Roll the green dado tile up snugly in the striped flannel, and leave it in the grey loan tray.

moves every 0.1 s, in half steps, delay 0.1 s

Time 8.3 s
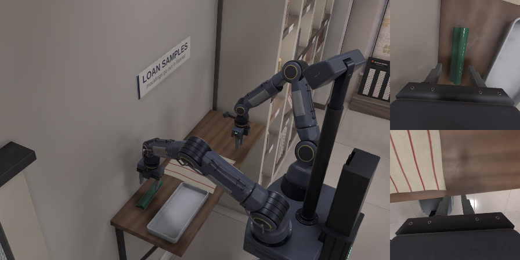C536 R558822659500600500549500587030e607706640 L452826590487599505591514462064e502729533

L503544501496502490500
L503558501496502490500
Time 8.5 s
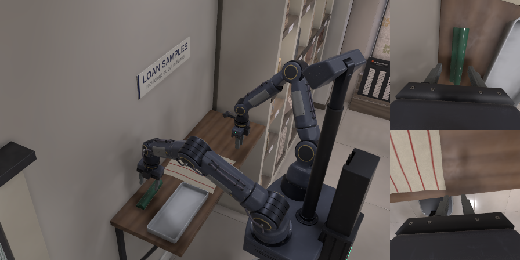C536 R558822659500600500549500587030e607706640 L452827590488599505592513462064e502730534

L502554503497500495500
L501544502498500497500
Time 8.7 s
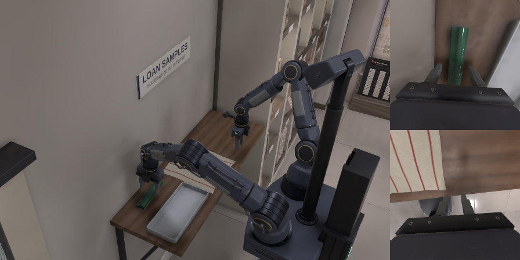C536 R557822659500600500549500587030e607706640 L452833590492600503592508461064e500735535

L501528502
L502514499
